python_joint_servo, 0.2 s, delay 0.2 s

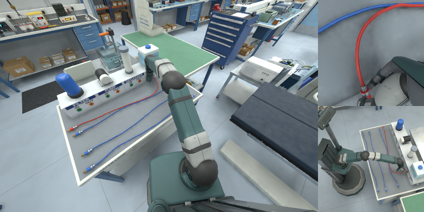R joints -13 53 56 48 -134, 791 133 48, 77 -27 -58, -41 49 -77, 11, tips 17 28 124, 16 65 126, 6 44 64. Torso joints 537. Base. Camera 15 165 632, 61 -7 -79, -11 -99 0
arm.servo_j([-0.226, 0.930, 0.980, 0.841, -2.342])
arm.gripper.move(0.011)
arm.move_thumb(0.017, 0.028, 0.124)
arm.move_index(0.016, 0.065, 0.126)
arm.move_middle(0.006, 0.044, 0.064)
torso.move(0.537)
base.move(0.000, 0.000, 0.000)

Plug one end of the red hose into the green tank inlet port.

arm.servo_j([-0.213, 0.772, 1.335, 0.495, -2.549])
arm.gripper.move(0.009)
arm.move_thumb(0.015, 0.031, 0.124)
arm.move_index(0.015, 0.064, 0.125)
arm.move_middle(0.006, 0.043, 0.075)
